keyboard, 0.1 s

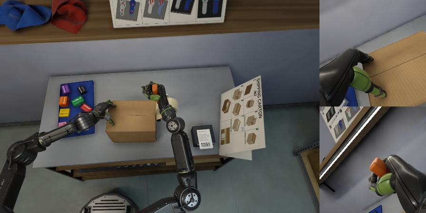R -67 792 484, -92 2 39, 38 -20 91, 0, tips 18 45 116, 20 38 95, 5 37 67, -11 32 63, -20 30 68. L -242 1018 451, 34 94 5, 1 5 -100, 89, tips 18 6 125, 20 -97 127, 5 -100 125, -11 -105 121, -28 -102 103. Base. Camera 1237, 1 90 44, 100 -1 0

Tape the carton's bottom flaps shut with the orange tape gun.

R> a7 r3 l1 L> z3
